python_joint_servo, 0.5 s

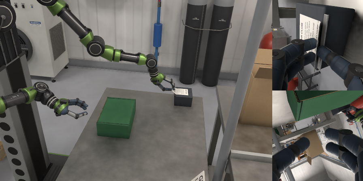R joints -64 -40 121 -63 -77 2, 340 -81 175, 82 43 -38, -34 90 29, 22, tips 0 -20 145, 12 19 146, -12 19 146. L joints 14 31 48 4 -64 -12, 768 359 95, 83 4 -56, -56 -3 -83, 0, tips 0 7 146, 12 -9 147, -12 -9 147. Torso joints 719. Base. Camera 775 -1082 943, -14 84 -52, 98 17 1
right.servo_j([-1.125, -0.703, 2.118, -1.099, -1.352, 0.034])
right.gripper.move(0.022)
right.move_thumb(0.000, -0.020, 0.145)
right.move_index(0.012, 0.019, 0.146)
right.move_middle(-0.012, 0.019, 0.146)
left.servo_j([0.239, 0.548, 0.834, 0.063, -1.109, -0.211])
left.gripper.move(0.000)
left.move_thumb(0.000, 0.007, 0.146)
left.move_index(0.012, -0.009, 0.147)
left.move_middle(-0.012, -0.009, 0.147)
torso.move(0.719)
base.move(0.000, 0.000, 0.000)

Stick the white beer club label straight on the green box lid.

right.servo_j([-0.952, -0.656, 2.221, -0.766, -1.416, 0.089])
right.move_index(0.012, 0.018, 0.146)
right.move_middle(-0.012, 0.018, 0.146)
left.servo_j([0.241, 0.509, 0.953, 0.062, -1.189, -0.208])
left.move_thumb(0.000, -0.003, 0.141)
left.move_index(0.012, -0.003, 0.144)
left.move_middle(-0.012, -0.002, 0.144)
